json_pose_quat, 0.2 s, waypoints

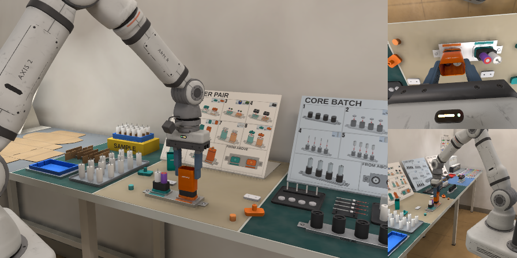R 562 -37 885, 0 0 -100, -32 95 0, 49. Base. Camera -61 -696 1208, 68 70 -21, 72 -70 0
{"arm": {"position": [0.562, -0.037, 0.885], "rotation": [0.001, 0.160, -0.987, 0.001], "gripper": 0.049}, "base": [0.000, 0.000, 0.000]}

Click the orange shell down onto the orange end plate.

{"arm": {"position": [0.562, -0.037, 0.872], "gripper": 0.043}}
